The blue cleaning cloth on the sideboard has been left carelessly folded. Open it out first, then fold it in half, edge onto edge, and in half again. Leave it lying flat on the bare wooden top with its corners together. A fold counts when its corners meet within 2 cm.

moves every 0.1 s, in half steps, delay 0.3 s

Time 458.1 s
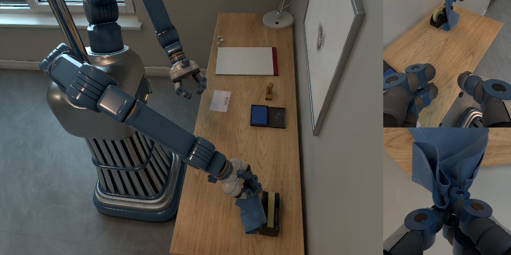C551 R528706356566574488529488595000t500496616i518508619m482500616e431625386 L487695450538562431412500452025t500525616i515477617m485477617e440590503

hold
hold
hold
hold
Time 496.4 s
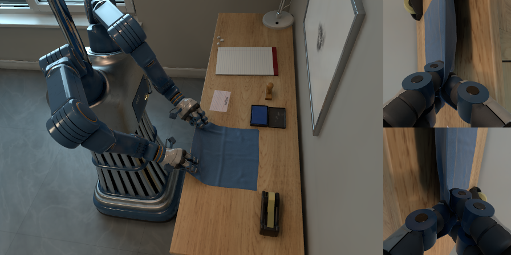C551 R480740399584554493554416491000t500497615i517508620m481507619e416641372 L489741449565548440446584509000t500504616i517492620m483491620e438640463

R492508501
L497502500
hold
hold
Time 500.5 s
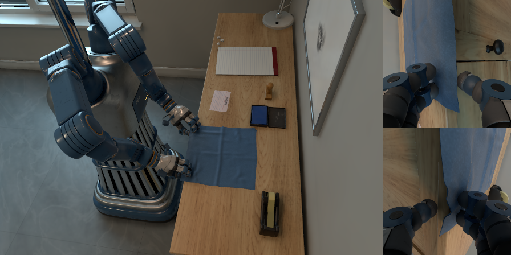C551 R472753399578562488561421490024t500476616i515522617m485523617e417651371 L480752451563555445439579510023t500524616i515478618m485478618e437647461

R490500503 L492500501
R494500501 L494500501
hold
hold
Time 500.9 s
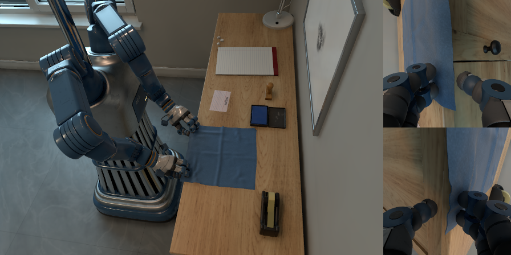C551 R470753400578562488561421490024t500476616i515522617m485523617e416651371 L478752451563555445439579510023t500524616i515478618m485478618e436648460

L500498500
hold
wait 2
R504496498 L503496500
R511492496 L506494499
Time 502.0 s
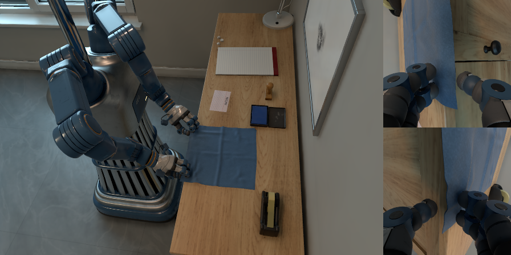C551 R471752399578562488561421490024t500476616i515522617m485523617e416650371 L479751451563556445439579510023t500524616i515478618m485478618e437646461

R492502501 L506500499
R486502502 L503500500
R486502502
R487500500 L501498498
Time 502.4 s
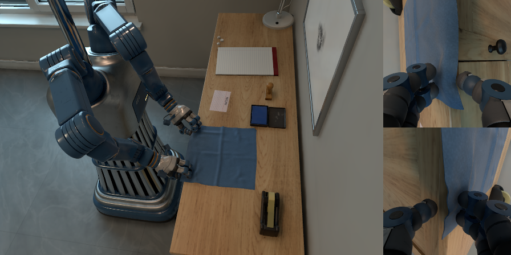C551 R472753399578561488561421490024t500476616i515523617m485523618e417651371 L481751451563555445439579510023t500524616i515478618m485478618e438646461

R489500502m500498499
L500500500
hold
Ri500498500
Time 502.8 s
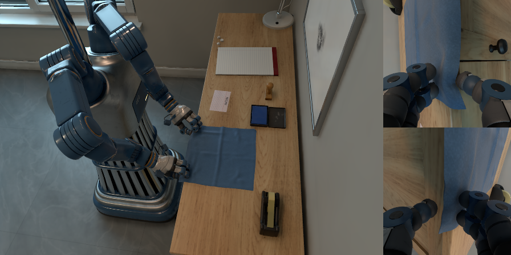C551 R470753399578561488561421490025t500476616i515524618m485524618e416652371 L481751450563555445439579510023t500524616i515478618m485478618e438646461

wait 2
Rm500498499
Rt500495500i500503499m500503500 Lt500505500i500495500m500495500
R500500500t500494500i500505499m500505500 L496502502t500506500i500494500m500494500
R500498500i500506499m500506500 L494504501e494506495
Ri500504500 L493506500e494506495
R503498500m500502500 L494504498e497506498
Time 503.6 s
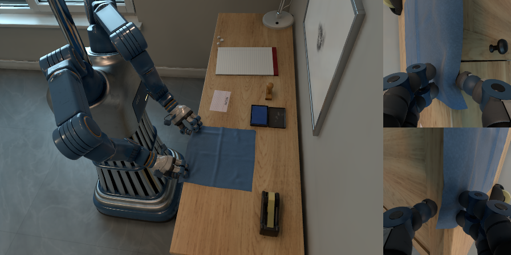C551 R469753400578561488561421489027t500474616i515524617m485524617e415652371 L481751450563555445439579510027t500526616i515476618m485476617e438646461

R507498498 L496506499t500501500e497506498
R511498496 L501504498
R514500495 L504502498
R516500495 L510500497
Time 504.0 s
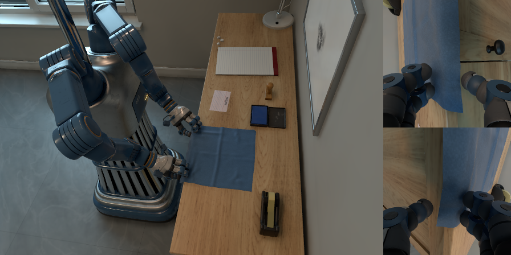C551 R470753399578562488561421490035t500470616i515528617m485528617e416651371 L480752450563555445439579510035t500530616i515472618m485472618e437648461

R515500496 L511500498
R510498500 L508498499
L504498498
hold
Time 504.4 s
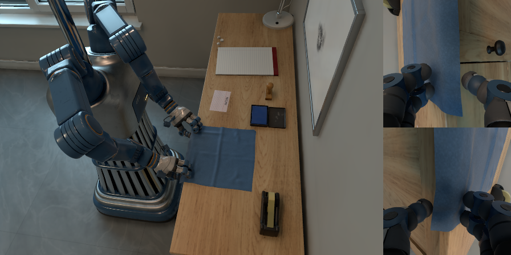C551 R473753398578562488561421490036t500470616i515528617m485528617e417651372 L482753450563555445439579510035t500530616i515472618m485472618e438648461

hold
R500494500t500503500i500498500m500498500 L500496500t500498500i500503500m500503500
R498488499t500505500i500493500m500493500 L497492500t500495500i500506500m500505500
R494486501t500505500i500490500m500490500 L493488502t500495500m500505500
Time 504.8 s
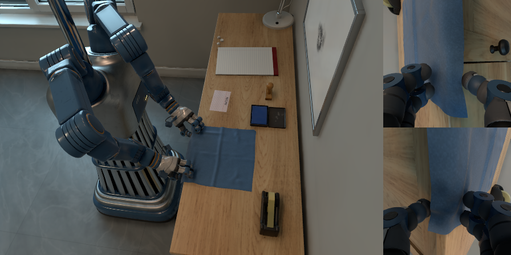C551 R474753398578562488561421490036t500470616i515528617m485528617e418651372 L483753449563555445439579510035t500530616i515472618m485472618e438648461

R489486502t500505500i500495500m500495500 L489486502t500495500i500506500m500506500
R489486502t500505500i500495500m500495500 L490488500t500495500i500506500m500506500
R492488501t500501500i500499500m500499500e486492495 L492488501t500495500
R497490500t500504498i500496499m500496499e491490496 L497488500t500497499i500503499m500503499
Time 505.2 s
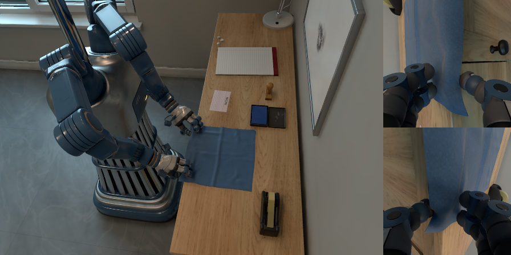C551 R472750398578562488561421490024t500475616i515522617m485522618e417648372 L481750450563555445439579510026t500525616i515477618m485476618e437646461

R503488500t500503500i500498500m500498500 L503488500t500493497i500507497m500506497
R508484499t500504499i500497499m500497499 L508486499t500498500i500501500m500501500
R511484498t500506498i500495498m500495498 L513484500
R514486498t500501500i500499500m500499500 L516484499i500498501
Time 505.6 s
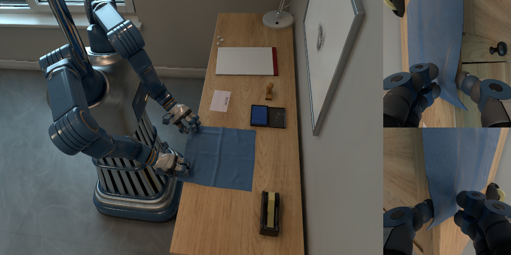C551 R472748398578562488561421490018t500479615i515519617m485519617e416646371 L481748450563555445439579510016t500520615i515482617m485481617e437643461

R520488497t500500501i500501501m500501501 L520486497
R522490497m500502501 L521492496
R522494497 L522496494t500494498
R522498497 L522498494t500492497
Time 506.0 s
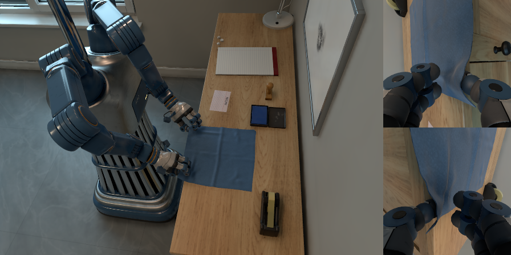C551 R473745398577562488561422489016t500479616i515517616m485517617e416643372 L482745450562556445439578511019t500524617i515482617m485481617e438641462

Rt500506498 L521498496t500491497
Rt500507497 Lt500490496
Rt500508497 Lt500488496
R520500497t500509496 L518498496t500487495
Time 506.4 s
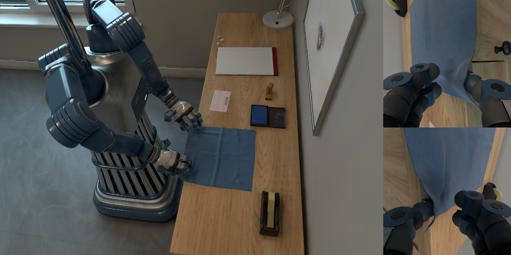C551 R474744398577563488562423489021t500475618i515518617m485518617e417641373 L482745450561557445438577511022t500526618i515481618m485481618e438639463

R510498500t500510496 L510496497t500486494e492504494
R500494500 L500494500t500485494e484504491
R500492500t500510496 L498490499t500485493
R500492500t500501500 L501490498t500492496
R506492499t500497501 L501494498t500503501
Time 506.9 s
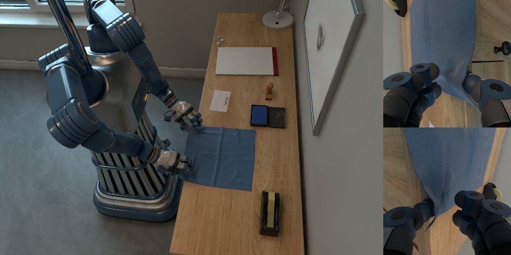C551 R474744398577562488562422489016t500480616i515518617m485518617e417641372 L482744450561557445438577511020t500524617i515481618m485481618e438639462

R510496500t500496502 L503498500t500507503
R508498499 L503498500
Rt500498501 Lt500504502
hold
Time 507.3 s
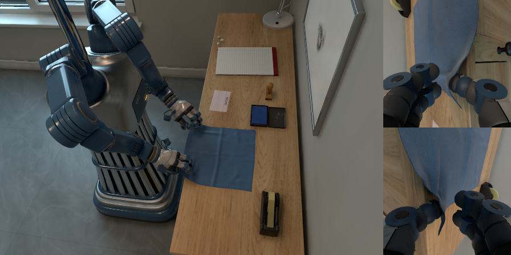C551 R475743398578562488561421490013t500483615i515518617m485518617e416640372 L483743449563556445439579510010t500515613i515481618m485481618e437638462

hold
hold
hold
R493502502 L497502500
R488504503 L494504501
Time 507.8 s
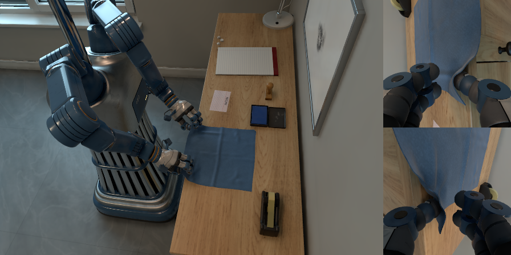C551 R475742398578562488561421490015t500480616i515518617m485518617e417640373 L483743449563555445439579510015t500520616i515481618m485481618e437638462

R486510502 L492508501
R489514502 L492512501
R492516501 L493514502
R494516501 L496512502
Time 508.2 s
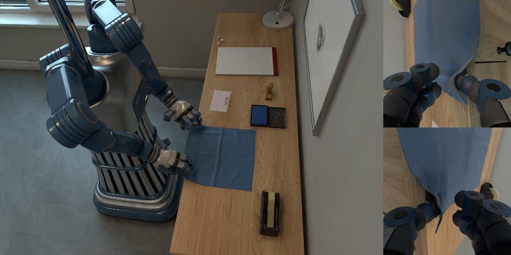C551 R473744398578562488561421490016t500480616i515518617m485518617e416642372 L482744450563555445439579510015t500520616i515481618m485481618e436639462

R497510500
L500502500
hold
hold
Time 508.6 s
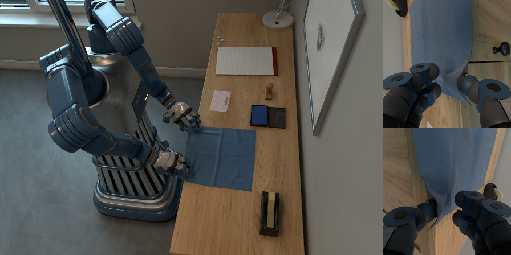C551 R472747398578561488561421490016t500480616i515518617m485518617e416645371 L481746450563555445439579510016t500520616i515481618m485481618e437642461

R497502500t500503500i500497500m500497500 L497502500t500497500i500503500m500503500
R497504500t500505500i500495500m500495500 L496504499t500495500i500505500m500505500
R494506501t500505500i500495500m500495500 L496506499t500495500i500506500m500506500
R494506501t500505500i500493503m500493503 L496506502t500495500i500507503m500507503
R494506501t500505500i500493502m500493502 L496504502t500495500i500507502m500507502
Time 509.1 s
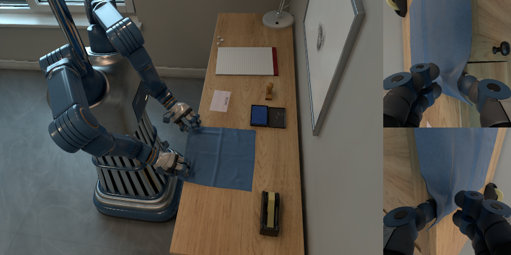C551 R472747399578562488561421490014t500481616i515518618m485518617e416645371 L481747450563555445439579510014t500519616i515482618m485482618e436642461

R496506502t500506500i500492500m500492500 L494504501t500495500i500508500m500508500
R496504502t500506499i500492497m500492497 L496504499t500494500i500508497m500508497
R497502500t500506500 L497502500t500494500
Rt500506500 Lt500494500
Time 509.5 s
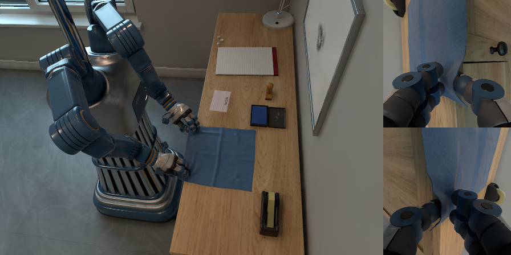C551 R471748399578562488561421489005t500486616i515514621m485514621e416647371 L480748450563555445439579510005t500514616i515486621m485486622e436643461

Rm500497498 Lt500495499
Rt500500498m501500500 Lt500498499
Rt500500498m501500500
Rt500502498i499501500 Lt500498498i499500500m500499500
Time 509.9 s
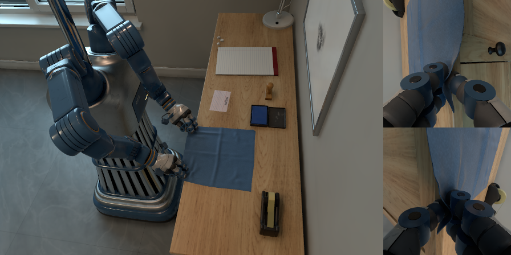C551 R470749399578562488561421490000t500491617i516507619m484507619e415647371 L479748450563555445439579510000t500508617i516492619m485492620e436644461

Rt500509496i499499499m501497498 Lt500492496i499502499m500503499
R499498502t500513493i499495497m501494496 L500498500t500488493i499506497m501506497
R500488500500500503500t500515491i499492496m501491495 L501490498500500503500t500486491i499509495m501509495
R500476500501500506500 L503478500501502506500t500490493i499507496m501507496
